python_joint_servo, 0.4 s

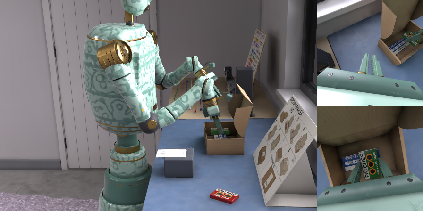R joints 24 -3 -32 103 49 -132 70, 455 -44 83, 30 6 -95, 19 -98 0, 47. L joints 6 36 -15 139 57 -95 32, 418 203 169, 64 -27 -72, -54 -83 -17, 10. Torso joints 382. Base. Camera 638 -1770 702, -25 93 -28, 97 24 -4
right.servo_j([0.426, -0.059, -0.563, 1.800, 0.858, -2.301, 1.224])
right.gripper.move(0.047)
left.servo_j([0.104, 0.632, -0.259, 2.432, 0.996, -1.665, 0.565])
left.gripper.move(0.010)
torso.move(0.382)
base.move(0.000, 0.000, 0.000)

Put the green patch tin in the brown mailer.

right.servo_j([0.421, 0.009, -0.631, 1.712, 0.775, -2.076, 1.158])
right.gripper.move(0.039)
